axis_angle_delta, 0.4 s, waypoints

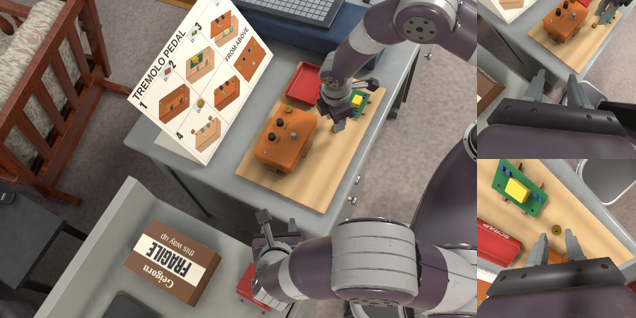R 416 -178 821, 0 0 -100, -75 66 0, 34. L 395 168 926, 34 -59 -73, -87 -49 -1, 44. Base. Camera 186 362 1827, 37 -29 -88, -86 -48 -19

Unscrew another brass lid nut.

right position: 4.5 0.6 4.2; rotation: 0.01 0.01 -1.00 47.7
left position: 0.0 0.0 0.0
base: 0.0 0.0 0.0
